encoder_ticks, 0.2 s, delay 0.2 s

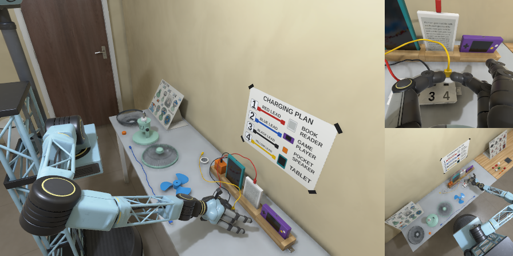R joints 95 80 59 112 -14 -13 18, 681 -448 79, 88 -1 -48, 1 -100 3, 8, tips 0 -19 159, 30 93 177, 0 13 162, -30 93 177. Torso joints 500. Base. Camera 206 -1011 940, 36 78 -52, 91 -41 2
3134,2954,2721,3320,1884,1901,2257,8,0,-19,159,30,93,177,0,13,162,-30,93,177,500,0,0,2048

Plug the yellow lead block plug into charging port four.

3134,2949,2714,3323,1886,1900,2257,0,0,-9,153,30,93,177,0,-4,152,-30,93,177,500,0,0,2048
